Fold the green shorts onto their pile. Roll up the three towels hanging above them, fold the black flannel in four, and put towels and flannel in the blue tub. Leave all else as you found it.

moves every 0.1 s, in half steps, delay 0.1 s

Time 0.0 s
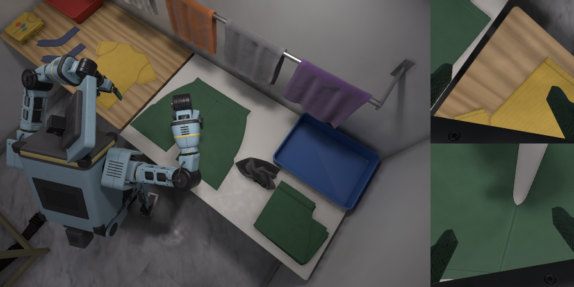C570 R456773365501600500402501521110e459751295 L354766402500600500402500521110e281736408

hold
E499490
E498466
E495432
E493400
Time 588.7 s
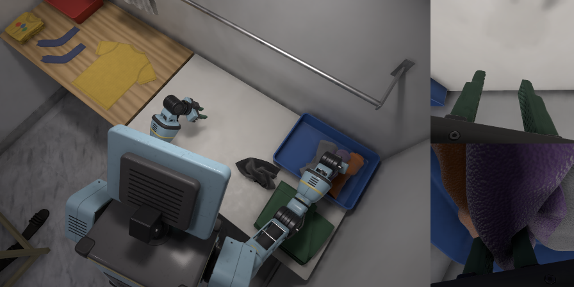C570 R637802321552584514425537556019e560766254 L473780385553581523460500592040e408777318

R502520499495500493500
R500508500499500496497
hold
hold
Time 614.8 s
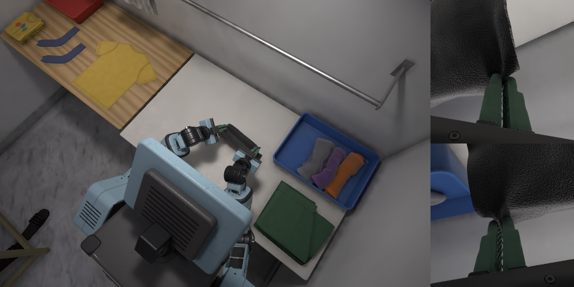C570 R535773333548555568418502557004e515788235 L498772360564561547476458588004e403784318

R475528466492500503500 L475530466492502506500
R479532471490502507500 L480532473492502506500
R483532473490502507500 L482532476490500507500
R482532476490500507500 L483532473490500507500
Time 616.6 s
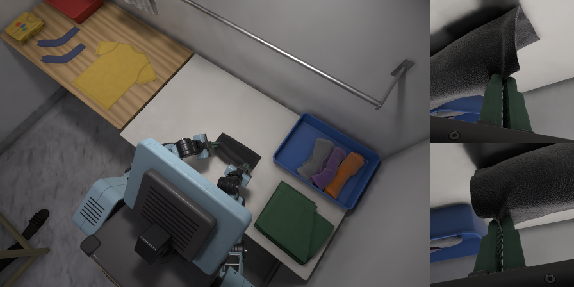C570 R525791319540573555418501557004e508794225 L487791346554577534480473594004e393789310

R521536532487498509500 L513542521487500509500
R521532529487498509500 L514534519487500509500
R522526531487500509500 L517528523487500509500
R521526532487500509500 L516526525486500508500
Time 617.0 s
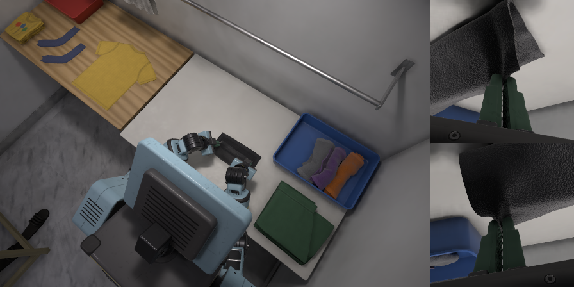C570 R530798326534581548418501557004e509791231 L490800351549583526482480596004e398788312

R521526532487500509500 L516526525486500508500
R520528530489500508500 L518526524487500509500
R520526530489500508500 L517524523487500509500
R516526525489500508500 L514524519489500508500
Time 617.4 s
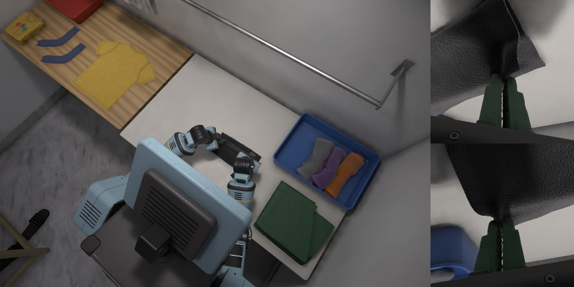C570 R535805334528588539418500557004e512784240 L495806357542589516483490598004e407785316

R514526519490500507500 L510524517490500507500
R510528517490498507500 L508524514490500507500
R510528517490498507500 L507522512490500507500
R510528517490500507500 L507524512490500507500
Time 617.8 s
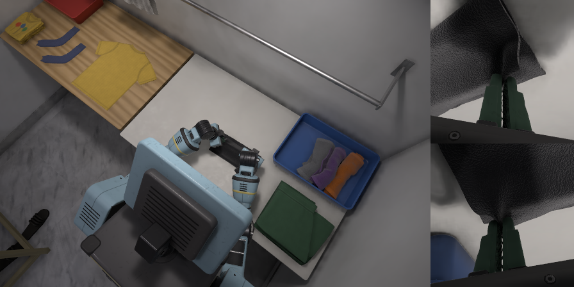C570 R538810337523592533418500557004e513780245 L497811360537592510484495599004e411783318

R512526516489500505500 L508522511490500507500
R507514510 L506514508
R502504503498500501500 L502504503
hold
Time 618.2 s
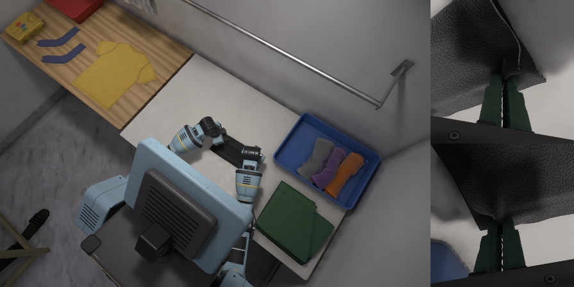C570 R540814340520594528418500557004e515775250 L498814362534594506484500599004e415780319

hold
R500504503 L500504500
R501508504 L501508502
R502508503 L502510503
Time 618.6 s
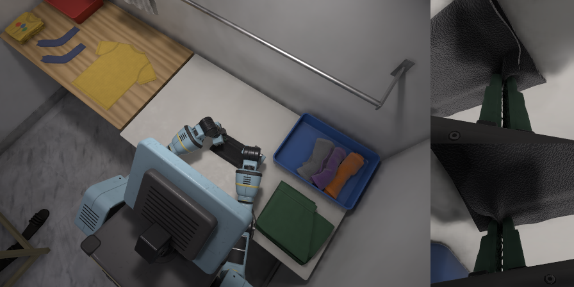C570 R540815340519594528418500557004e515775250 L498815362534594506484500599004e415780319

R501508502 L502510503
hold
hold
hold
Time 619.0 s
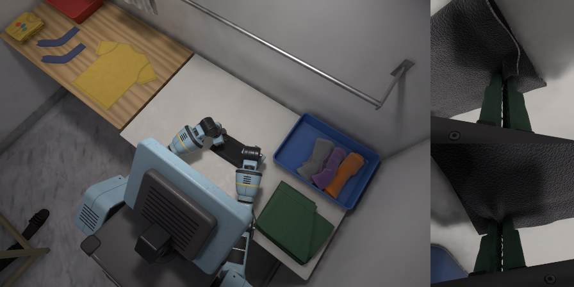C570 R540816341520594528418500557004e515775250 L498816362534594506484500599004e415780319

R503502500500500500510 L500502503498500501510
R504502499
L499502506500500500500
R503498498500500500505 L499500506502500499505
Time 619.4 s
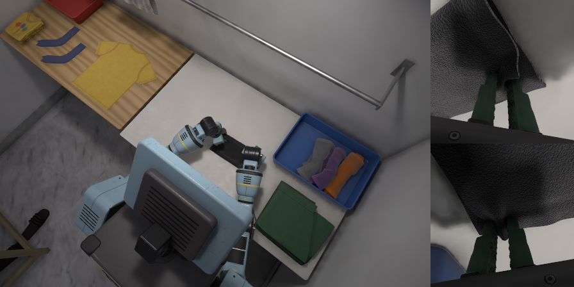C570 R540816341519594528418500557014e515775250 L498816363533594505484500599014e416780319

R505498496 L499498506
R505500496500500500505 L499498506500500500505
R505500496 L500498507
R505500496500500500505 L499500506500500500505
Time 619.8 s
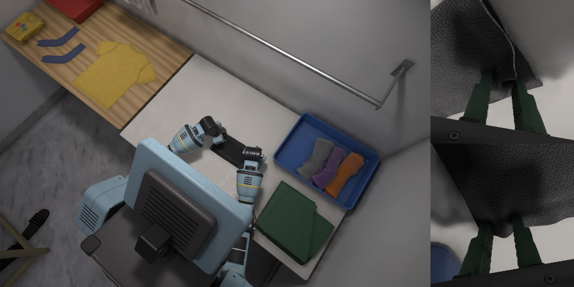C570 R541816340519594528418500557024e516775249 L498816364534594506484500599024e416780320

R506498495 L499498506
R506498495500500500505 L498498507500500500505
R505498496 L499498506
R503498498 L499498506
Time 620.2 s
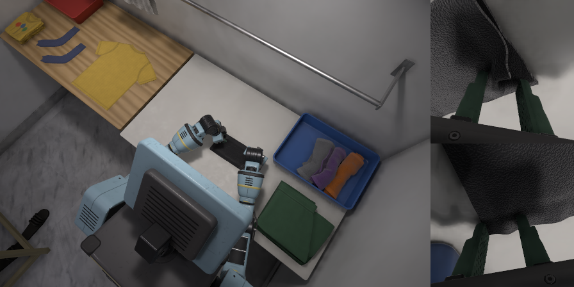C570 R542816339519594528418500557034e516776249 L498816365534594506484500599034e416779320

R502490496 L500488503
R501480494500500500503 L498480501
R498474494 L497476500
R496474495 L497474500500500500504
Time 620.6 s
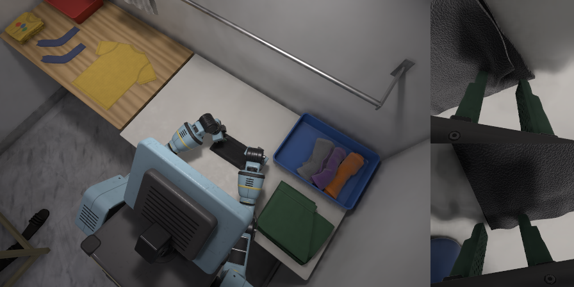C570 R543813338519594528418500557037e517776248 L498813366534594506484500599034e416778321

R496476495 L500474500
R498478494 L500476500
R499486496 L500484500
hold
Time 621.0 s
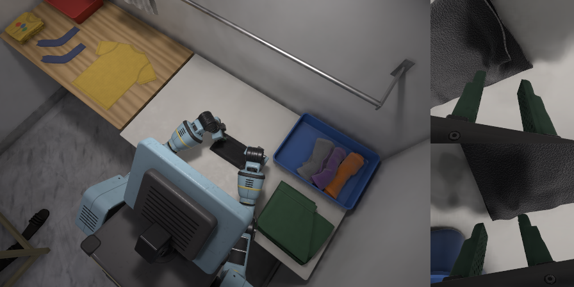C570 R542808337519594528418500557037e517776248 L497807366534594506484500599038e416777322

hold
hold
L501510484497500510495
L502520472496500518490
L502526466497500522500
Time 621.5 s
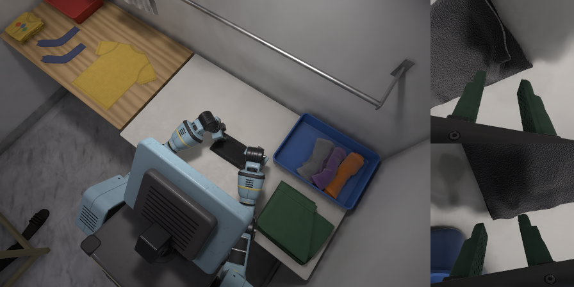C570 R542808337519594528418500557037e517776248 L497808365531595505484500599033e417777322

L499524468497500522500
L500520480498500514500
L498516494
L499516498
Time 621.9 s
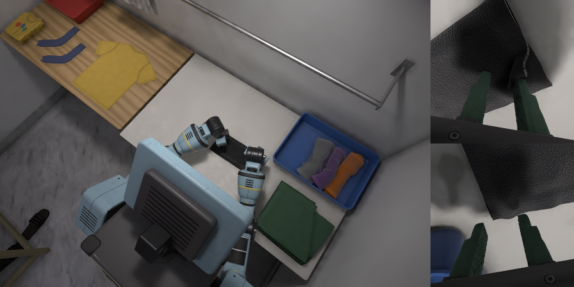C570 R542808337519594528418500557037e517776248 L497813359517598503484500599028e421777321

L500514500
L501512502
L500512500500500500505
L498508501
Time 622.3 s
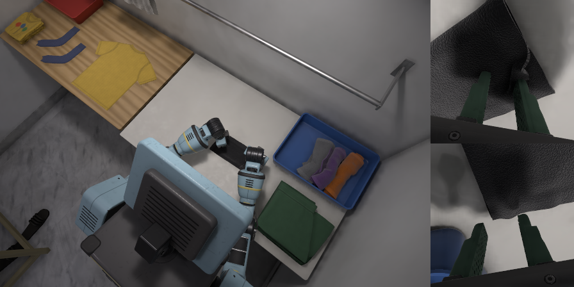C570 R542808337519594528418500557037e517776248 L497816359517598503484500599028e421777320

L500506503500500500505
L499504506
R501500502 L500502507498500501505
L499502508
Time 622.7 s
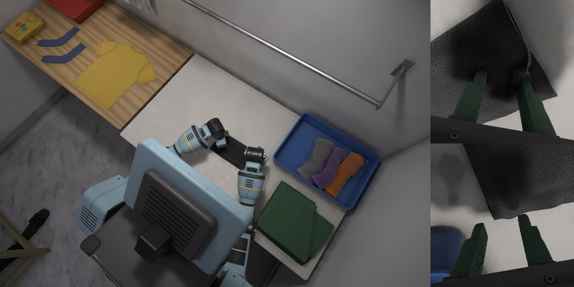C570 R542808337519594528418500557037e517776248 L497817359517598503484499599037e421777320

L498502507500500500505
L498502507
L498502507500500500505
L498502507
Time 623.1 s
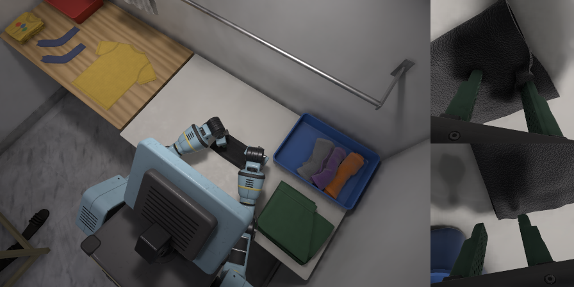C570 R542808337519594528418500557037e517776248 L497817360517599503484500599046e422777321

L498504507500500500505
L498502507
L499500506
L499492506
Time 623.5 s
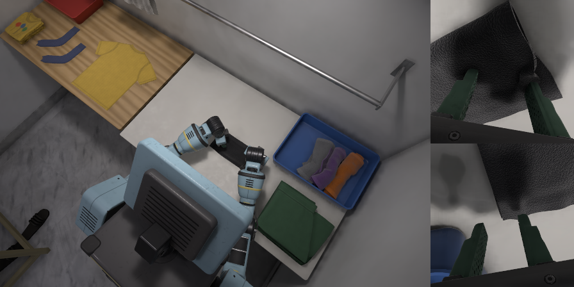C570 R542808337519594528418500557037e517776248 L497817361517599503484500599056e422776321

L500480503
L501474502
L500472500
L500472500
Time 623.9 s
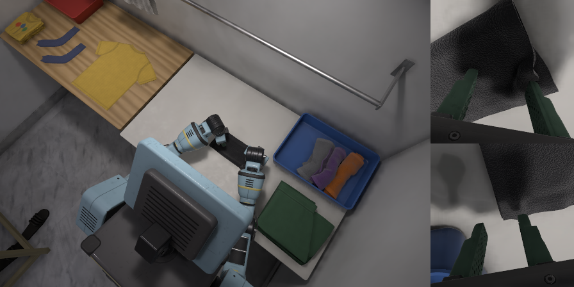C570 R542808337519594528418500557037e517776248 L497813362517599503484500599056e422775323

L500474500
L500486500
hold
L500500500
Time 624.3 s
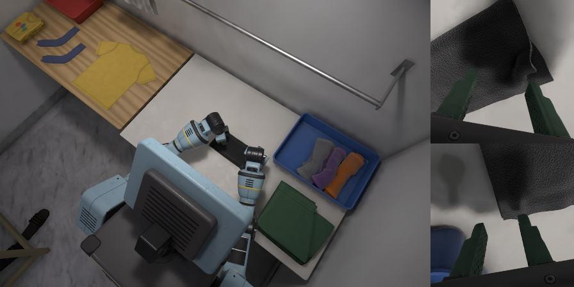C570 R542808337519594528418500557037e517776248 L497809362517599503484500599056e422774323

hold
B500500501
B503500511
B509499529
B513498544
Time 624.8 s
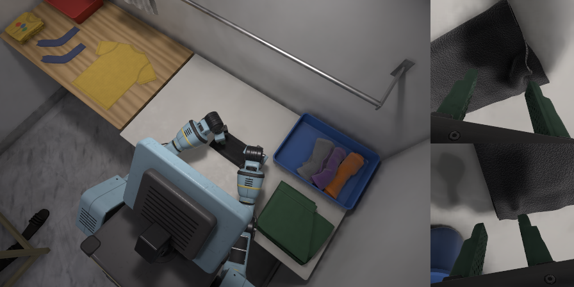C570 R538807341518594529416500554037e517776252 L492808365517599504480499598056e419774324

B515498549
B513498542
B508499526
hold
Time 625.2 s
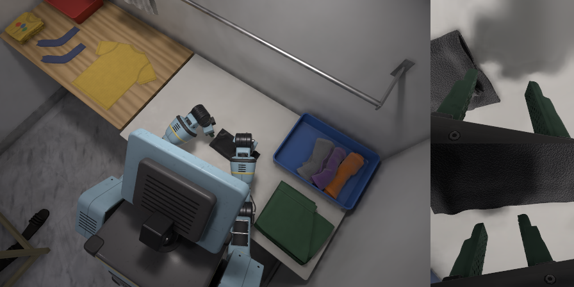C570 R527808356515594531410500544037e516776263 L479809374516599505469500595056e411774324

hold
hold
hold
hold
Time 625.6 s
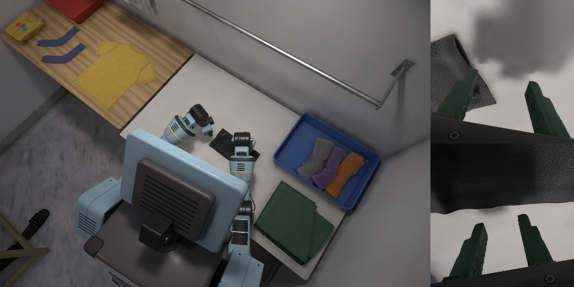C570 R526808356515594531410500543037e515776265 L478808374516599506469500595056e410774324

hold
hold
R487504493498506501504 L481488498504496494500
R476508488496510502507e494504496 L462476499506490486500
R469508484495512503500e501504497 L451472501507488483500
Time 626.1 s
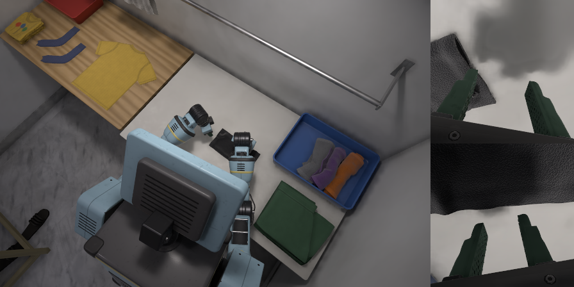C570 R526808356515594530411500545041e515776265 L477808374518598507468499595056e408775324

R471510483495514503503e504502498 L454472499507488483500
R471512483495512503500 L456474498506488486500
R471510483495512503503 L455472500506488486500
R469510484495512503500e490502498 L454474499507488483500
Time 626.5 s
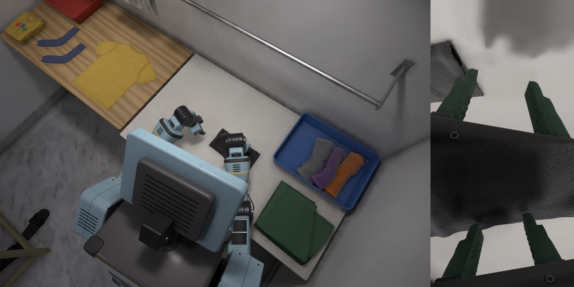C570 R519810353516595525415500553047e514777264 L466801374529595514459499591056e396780320

R470510486495512503500e500500500 L454474499507488483500
R482514491496508502500e502502499 L457474500508486485500
R493516495 L462476501509486486500
R495518496 L462476501508486489500
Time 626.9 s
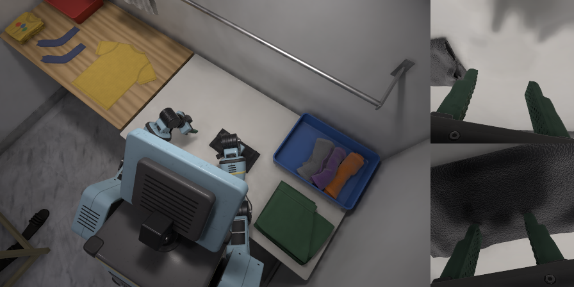C570 R513813350516596521420500560050e513777264 L457796374538590522451500587056e385783315

R496518497 L462476499508484489500
R495520498 L462476499509484486500
R495518498 L464478500509486486500
L478486500
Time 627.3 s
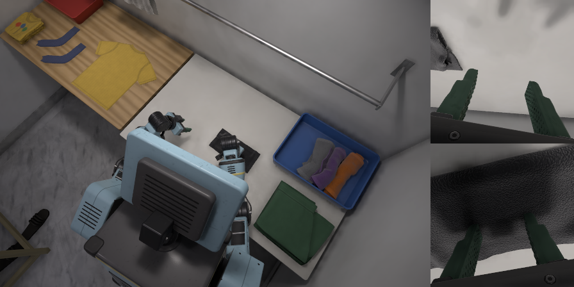C570 R512817349516597521420500560050e512779262 L447790374544583533440500580056e376786309

L493496499
R500504500 L500500500500498500500
hold
L500500500500500500500
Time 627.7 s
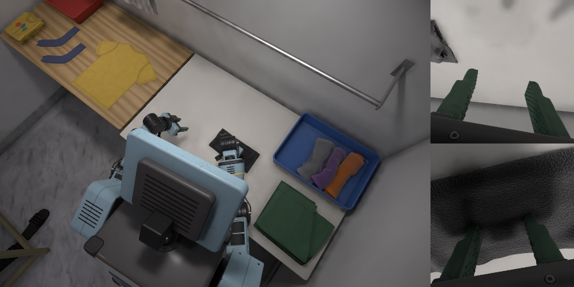C570 R512818349516597521420500560050e512779262 L445788374545582536438500578056e375786308

R500502500500500500495
hold
hold
hold
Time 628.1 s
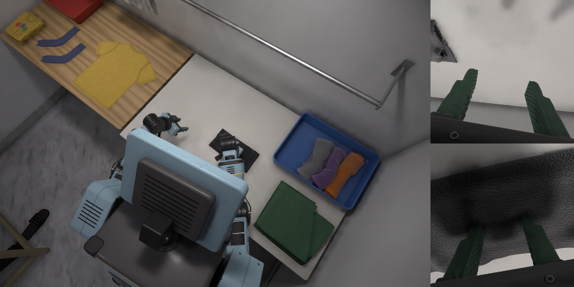C570 R512818349516596521420500559045e512779262 L445789374545582536438500578056e375786308

R502502499500500500496
hold
hold
R500502500500500500496
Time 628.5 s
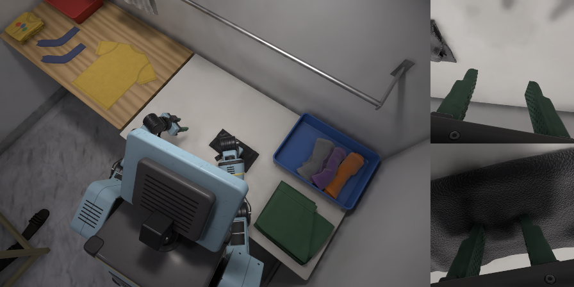C570 R512818349516596521420500559041e512779262 L445789374545582536438500578056e375786308

hold
R500502500500500500496
hold
R502502499498500501495
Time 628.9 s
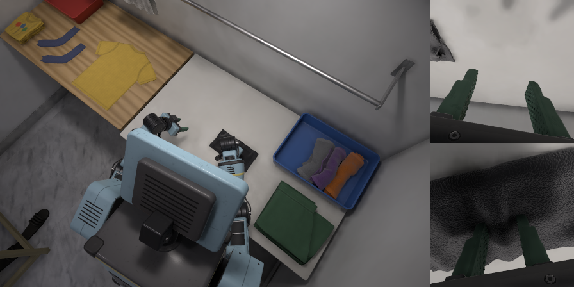C570 R512818349516596521420500559033e512779262 L445788374545582536438500578056e375786308

hold
hold
R501502502500500500496
hold
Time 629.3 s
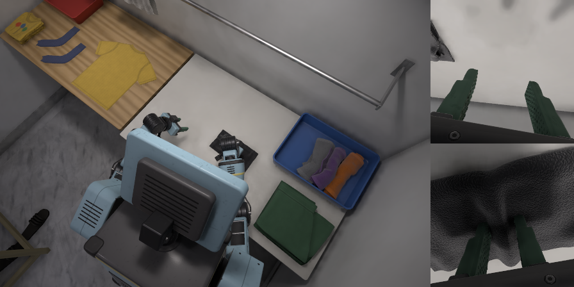C570 R512818349516597521420500559025e512779262 L445788374545582536438500578056e375786308

hold
R500504500500500500496
hold
R502502499500500500495
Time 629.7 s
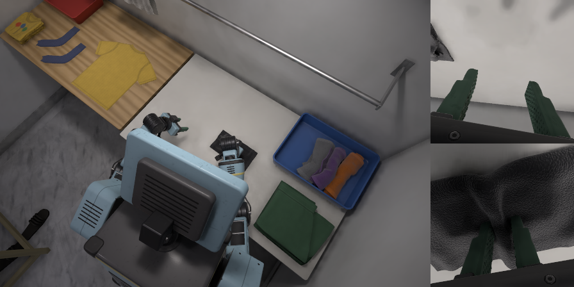C570 R512818349516597521420500559022e512779262 L445788374545582536438500578056e375786308

hold
hold
R500504500500500500495
hold
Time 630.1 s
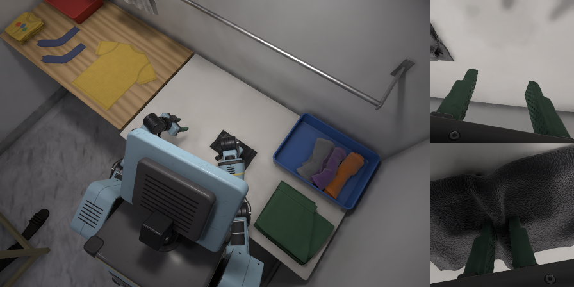C570 R512818349516597521419500559013e512779262 L445788374545582536438500578056e375786308

hold
R500502500500500500496
hold
R502504499500500500497
